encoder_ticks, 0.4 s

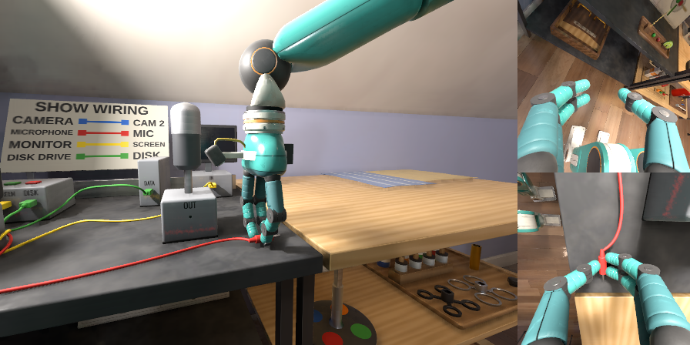R joints 136 64 -114 110 104 -62 64, 496 -158 802, 2 0 -100, 100 4 2, 6, tips 0 -13 145, 12 10 147, -12 10 146. L joints -24 27 -16 127 -6 -25 147, 237 236 547, 68 -18 -72, 23 -87 44, 40, tips 0 29 145, 12 -28 146, -12 -28 146. Torso joints 352. Base. Camera 178 -32 934, 93 -35 -12, -35 -94 0
3600,2776,754,3297,3229,1345,2772,6,0,-13,145,12,10,147,-12,10,146,1775,2357,1869,3495,1981,1767,3718,40,0,29,145,12,-28,146,-12,-28,146,352,0,0,2048

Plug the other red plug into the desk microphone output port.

3620,2790,769,3298,3252,1315,2761,0,0,-5,142,12,4,145,-12,4,145,1775,2357,1869,3495,1981,1767,3718,40,0,29,145,12,-27,146,-12,-28,147,352,0,0,2048
